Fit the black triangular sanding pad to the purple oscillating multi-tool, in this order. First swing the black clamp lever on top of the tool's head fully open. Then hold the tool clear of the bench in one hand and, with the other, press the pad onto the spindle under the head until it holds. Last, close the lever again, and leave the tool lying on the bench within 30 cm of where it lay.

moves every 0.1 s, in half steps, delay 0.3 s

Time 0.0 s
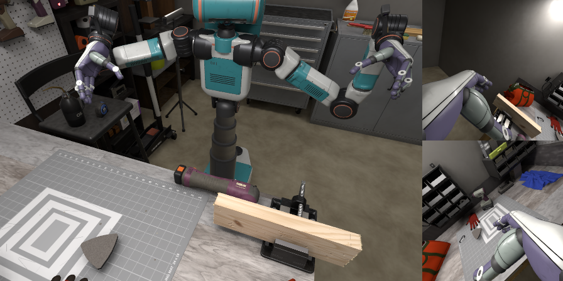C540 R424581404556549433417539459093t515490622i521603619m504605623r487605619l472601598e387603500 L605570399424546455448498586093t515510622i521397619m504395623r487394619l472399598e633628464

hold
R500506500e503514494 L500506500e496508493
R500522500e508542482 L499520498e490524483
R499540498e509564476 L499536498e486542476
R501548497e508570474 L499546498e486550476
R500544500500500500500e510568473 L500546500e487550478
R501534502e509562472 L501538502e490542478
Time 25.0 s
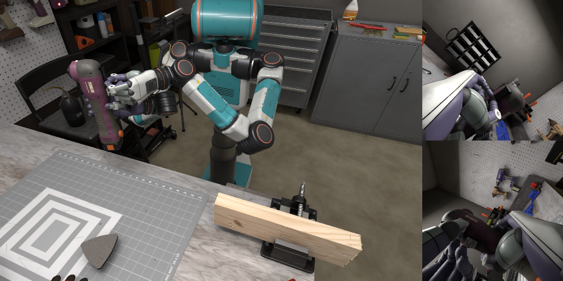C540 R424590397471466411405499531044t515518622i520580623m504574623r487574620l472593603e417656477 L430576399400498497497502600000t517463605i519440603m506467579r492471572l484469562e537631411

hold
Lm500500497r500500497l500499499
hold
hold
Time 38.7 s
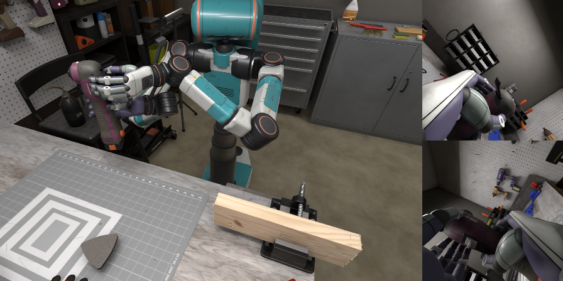C540 R424591396471466410405499531043t515518622i520579623m503573623r487573619l472593603e417656477 L428570398401489494494501600051t516486622i521420623m504419623r488419619l472422607e539622408

R500494500t504532489r500499500 L499498503
R498494501 L499498505
hold
hold
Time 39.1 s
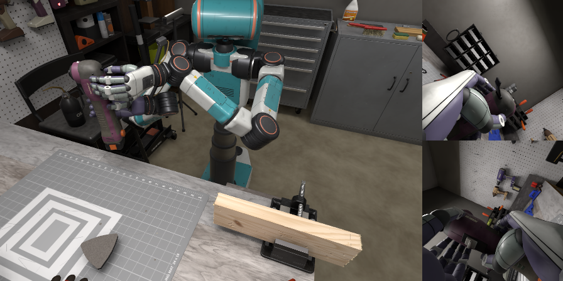C540 R425591396472466410405499530043t515518622i520579623m503573623r487573619l472593603e417656477 L429570398401489494494501600051t516486622i521420623m504419623r488419619l472423607e539622408

hold
R504498502t503529493i500487499m501486496
Rt501514498i500494500m501494499r500499500
R503496501t500500499i500501500m500501500r500501500
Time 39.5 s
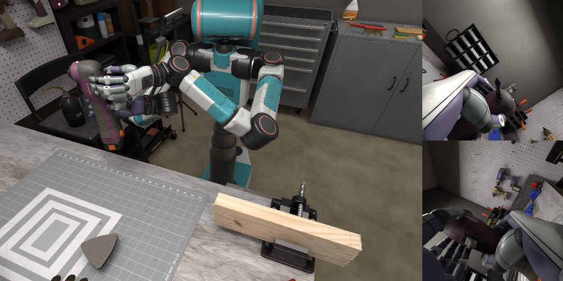C540 R424591396471466410405499531043t515518621i520579623m503573623r487574620l472593603e417656477 L428570398401489494494501600051t516486622i521420623m504419623r488418619l472423607e539622408

Rt500500499l500501500
Rt501500500m500501500r500501500 L501494502
Rt501500500i501500500r500502500l500501499 Lt503464488l501503500
Rt501499500i500501500m500502500r500503500l500502499
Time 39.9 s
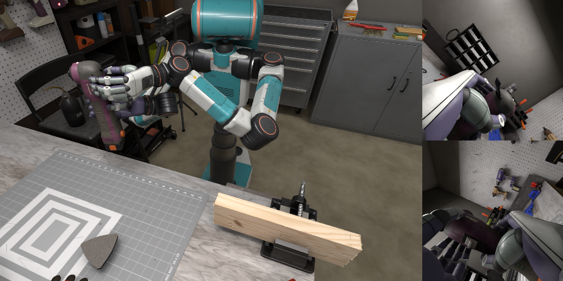C540 R424591396472466410405499531045t514517622i520580623m503574623r487574620l472593603e417656477 L428571398401490494494501600051t515486622i521420623m504419623r488418619l472423607e539622408

Rt501494500i500506500m500506500r500507500l500504498
Rt502489500i500513498m500512500r500512500l500506497 Ll501500500
Rt501487500i501515497m500514500r500514500l500506497
R502498503t500489500i501514497m501514500r501513500
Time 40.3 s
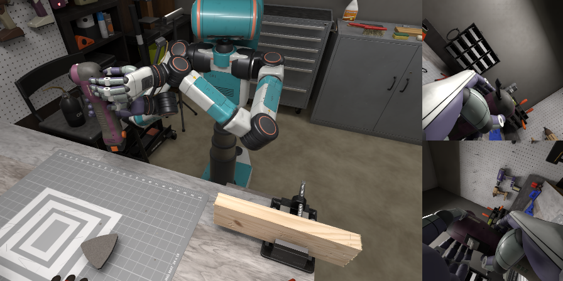C540 R424590396472466411405499531048t514515622i520582623m503575623r487576620l472594602e417656477 L428571398401490494494500600051t514486622i521420623m504419623r487418619l472423607e538622408

Rt500491500i501510497m501512500r501512500 L502492503
Rt500491500m500511500r500510500 L503494501t505464488l500502500
Rt500491500m500511500r500510500
hold
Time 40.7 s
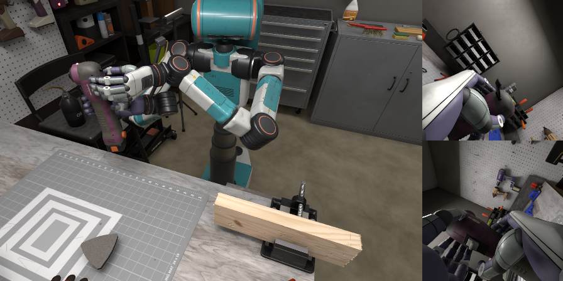C540 R424590397471466411405499531074t515503622i521596621m503588623r487589620l472600599e417656477 L428571398401490494494501600051t513486622i521420623m504419623r487418619l472422607e538622408

Rr500504499 Lt506464488
hold
R502498503
R500498504
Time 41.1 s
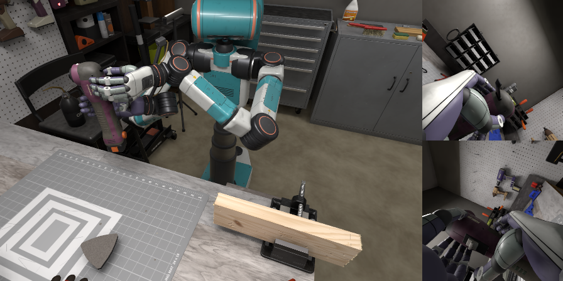C540 R424591396472466410405499531093t515491622i522603619m504604623r487604620l472601599e417656477 L428571398401490494494501600051t513486622i521420623m504419623r487418619l472422607e538622408

hold
Lt506463488l499501501
R501498525
R496498556
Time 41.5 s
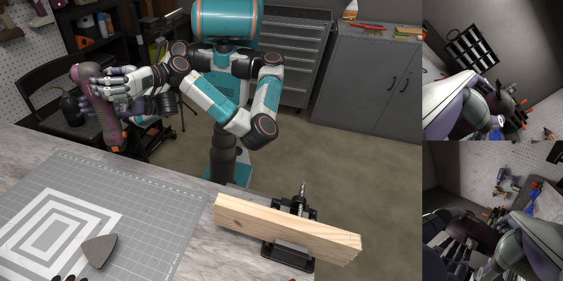C540 R424591396472466410405499531093t515491622i522604619m504605623r487605619l472601599e417656477 L428571398401490494494501600051t513486622i521420623m504419623r487418619l472422607e538622408

R477496576e484526551 Ll500503500
R454496580 L502492503
R429504553505498504500 L512494497500504500500t507463487l500501500
R411508517512492512500e427472601 L528492493500508500500e538496490
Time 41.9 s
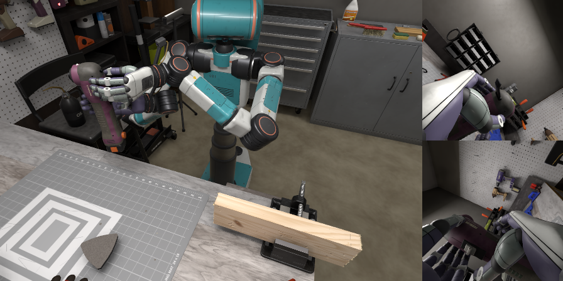C540 R424591402472466410405499530093t515491622i522604619m504605623r487605619l472601599e416658480 L428571398401490494494501600051t513486622i520420623m504419623r487418619l471422607e539622408

R423518480524484525500e422452601 L544492488500512500500e557498487
R450530450536476537500e431438589 L553492483500516500500e570500489
R473538434543472542500e443432565 L558494480498516501500e577498492
R488540431546472543500e454432541 L561492481499516503500e579496493
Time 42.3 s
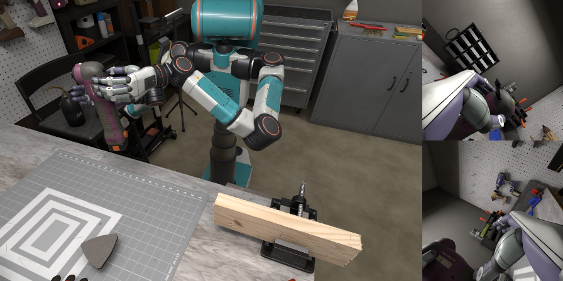C540 R409592412476469408404494527093t515491622i522604619m504605623r487605619l472601598e405658499 L431571397401490497497500600051t515486622i520420623m504419623r487419619l471423607e542622407

R494540427547472545500e463436517 L557494483500516500500e577492497
R501540423545470546500e473440497 L557492483500516500500e577488501
R511538420545470546500e480444477 L557490483500518500500e576482504
R521538416547472545500e485442455 L555492484500518500500e576478507
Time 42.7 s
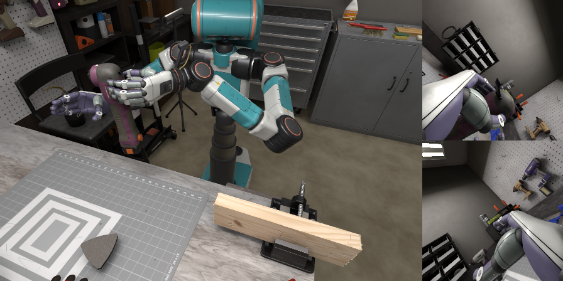C540 R402599401498491400407464505093t515490622i522604619m504605623r487606619l472601598e392644514 L441570394401491507507501600051t515486622i520420623m504419623r487418619l471423607e559622405

R532536412546472543500e492440438 L555494484500516500500e575472510
R541534411543472542500e498434425 L555494484500516500500
R549532413540472541500 L555492484500518500500
R555530412539474540500 L555492484500518500500
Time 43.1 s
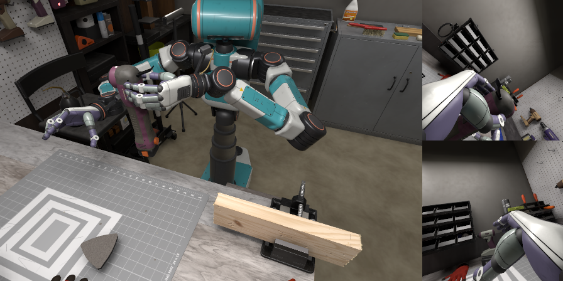C540 R404611381518533407430438465093t515490622i522604619m504605623r487606619l472601598e387631509 L455570389403491522522500598051t515486622i520420623m504419623r487419619l471423607e576618406

R560530412538476538500 L548492486500514500500
R564530414536476537500 L535492489499510503500
R565528416536476537500 L519490496e518482508
R565528416535478535500 L507492500501502502500e506488503
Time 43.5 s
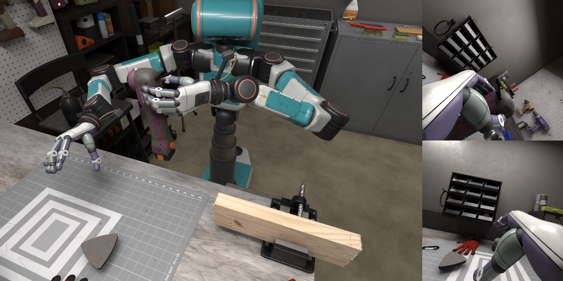C540 R414621362521565427459437433093t515490622i522604619m504605623r487606619l472601598e389617491 L467570386406492535535500594051t515486622i520420623m504419623r487419619l471423607e593609410

R564526414532480535500
R561526414528482532500 Lt504463487
R546522424519488521500
R525514444509494511500
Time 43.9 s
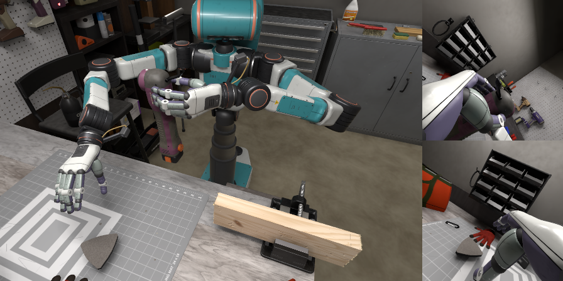C540 R425628346513584447485449415093t515490622i522604619m504605623r487606619l472601598e401601468 L472570384408492539539500592051t515486622i520420623m504419623r487419619l471423607e598605412

R510506469
R504500491
L500492504
R504498500 L501494502
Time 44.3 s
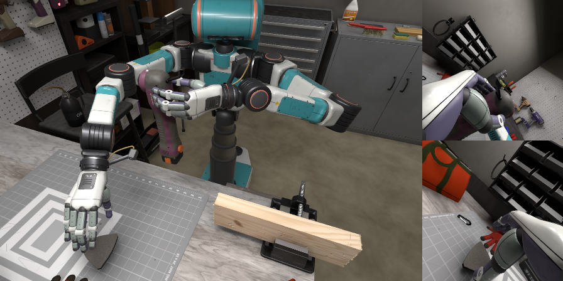C540 R435635328503594465503465406093t515490622i522604619m504605623r487606619l472601598e423599449 L472570384408492539539500592051t514486622i520420623m504419623r487418619l471422607e598605412

L503494501
hold
hold
hold
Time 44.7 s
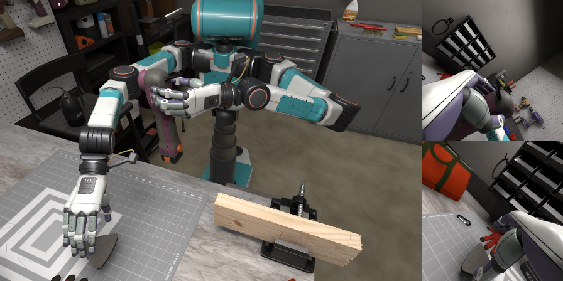C540 R435635327502594465503465407093t515490622i522604619m504605623r487606619l472601598e426600448 L472570384408492539539500592051t514486622i520420623m504419623r487418619l471422607e598605412

hold
L499494505
R497496506
hold
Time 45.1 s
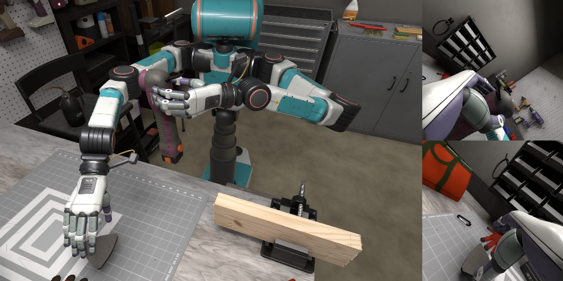C540 R435635326502593464503464407093t515490622i522604619m504605623r487606619l472601598e426600448 L472570384408492539539500592051t514486622i520420623m504419623r487418619l471422607e598605412

R499496503 L501494502t507463487
hold
R502494503
R499496503t517495499i500496502m500514496r500498500l497506496
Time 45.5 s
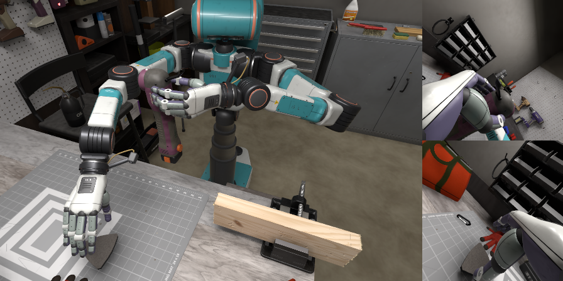C540 R435635327502593464503464407093t515490622i522604619m504605623r487606619l472601598e425600448 L472570384408492539539500592051t514486622i520420623m504419623r487418619l471422607e598605412

R497498502t517493498m500515495 L499494503
Rt517494497m500515494r500497500l498506496
Rt515497496m500513493r500497500l499503498 L502494503
R501498502t514499497m500510495
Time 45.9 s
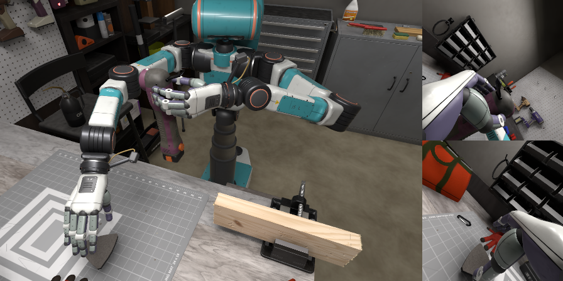C540 R436635327502593464503464407093t519489622i522603619m504609622r487605619l471603598e425600448 L472570384408492539539500592051t515486622i520420623m504419623r487419619l471423607e598605412

Rt512500497
Rt512501497m500503499
R504496502t512501496
Rt512501496
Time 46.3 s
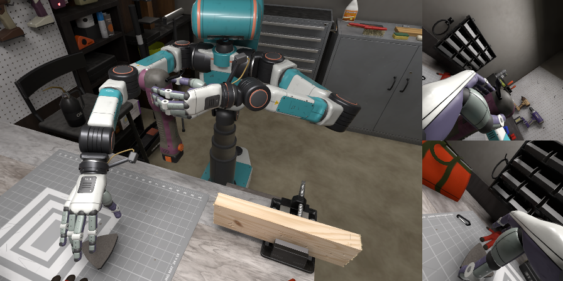C540 R435635327501593464503464407093t542483618i522599620m504628614r487601619l469609594e425600448 L472570384408492539539500592051t515486622i520420623m504419623r487419619l471423607e598605412

Rt511501496
Rt511501496
Rt511501495
Rt511502494
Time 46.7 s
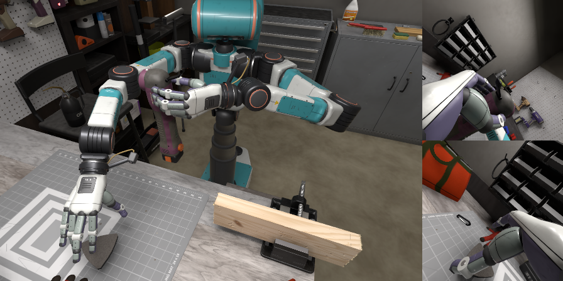C540 R435635327502593464503464407093t557484613i522599620m504631613r487601619l469609594e425600448 L472570384408492539539500592051t515486622i520420623m504419623r487419619l471423607e598605412

Rt511502494
Rt510502494 Lt505463487
R502496503t509502494
Rt509503493
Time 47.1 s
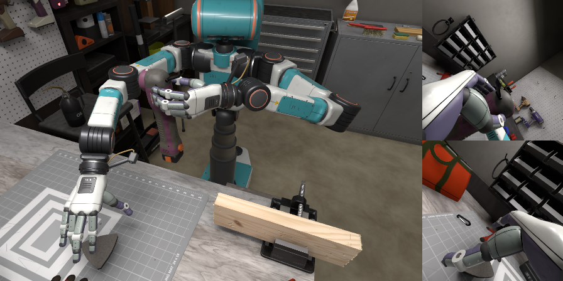C540 R435635327501593464503464407093t569485608i522599620m504631613r487601619l469609594e425600448 L472570384408492539539500592051t515486622i520420623m504419623r487419619l471423607e598605412

Rt509503493
Rt508502493 L501494502
Rt508502493
Rt508503493
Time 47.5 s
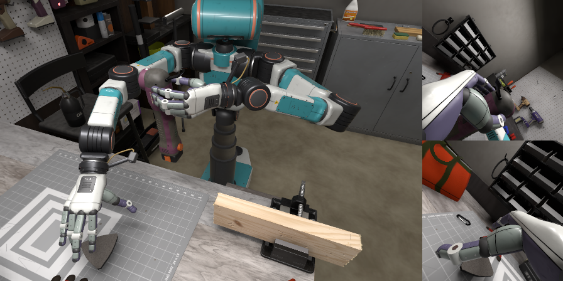C540 R435635327501593464503464407093t583489599i522599620m504631613r487601619l469609594e425600448 L472570384408492539539500592051t515486622i520420623m504419623r487419619l471423607e598605412

Rt507503493
Rt507503493
Rt507503492
Rt507503492
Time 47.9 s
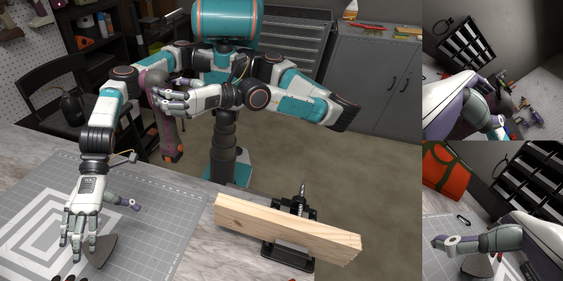C540 R435635327502593464503464407093t594492590i522599620m504631613r487601619l469609594e425600448 L472570384408492539539500592051t515486622i520420623m504419623r487419619l471423607e598605412

Rt506504492
R499510503t506504492
R503530501497500499500t506504492
R505548497496500500500t505504492
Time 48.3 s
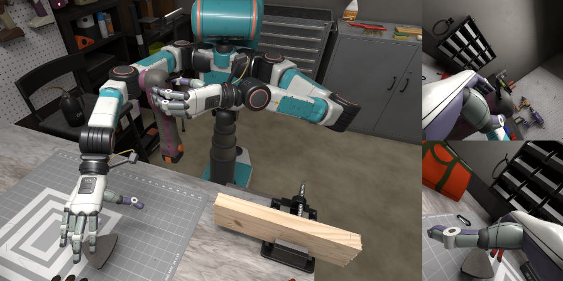C540 R435635327502593464503464407093t603496580i522599620m504631613r487601619l469609594e425600448 L472570384408492539539500592051t515486622i520420623m504419623r487419619l471423607e598605412

R507560496496500500500t505504492e505528497
R508564498496500500500t504504493e507530496 L502492503
R504564500t503503494e510534497
R500554500t502502494e510530497 L498494501
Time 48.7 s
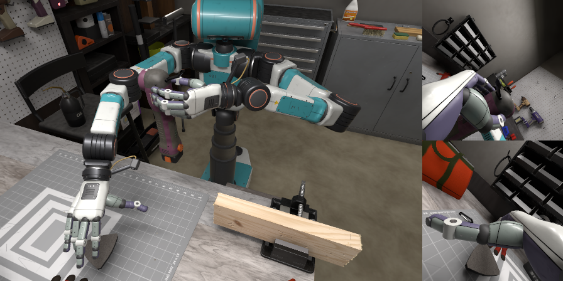C540 R436640326502593463503463407093t610500571i522599620m504631613r487601619l469609593e425604448 L472570384408492539539500592051t515486622i520420623m504419623r487419619l471423607e598605412

R498534501
R498518508t502500496
R495504515t502500496
R490496527502496499500t502500496
